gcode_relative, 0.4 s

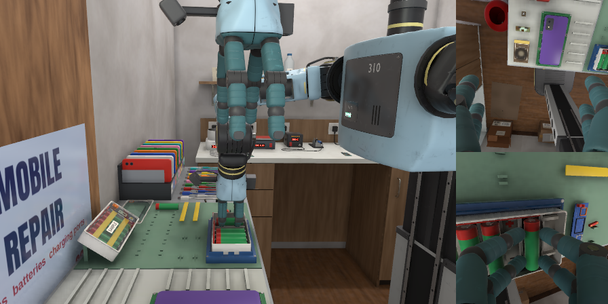R 372 -107 45, -2 -37 -93, -8 -93 37, 14, tips 19 -15 130, 19 16 131, -19 15 131, -19 -15 131. L 403 251 314, 0 0 -100, 0 -100 0, 112, tips 19 66 131, 19 -66 131, -19 -66 131, -19 66 131. Base. Camera 467 617 351, -12 -97 -20, -99 12 1

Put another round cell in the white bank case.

T1 G91 G1 X0.2 Y-1.4 Z5.5 A7.1 B0.1 C-0.4 S3.7
T1 M100 (thumb) 0.0 5.0 0.0
T1 M100 (index) 0.0 -4.8 0.0
T1 M100 (middle) 0.0 -5.9 0.0
T1 M100 (ring) 0.0 5.3 0.0
T2 G91 G1 X-0.2 Y-0.5 Z0.2
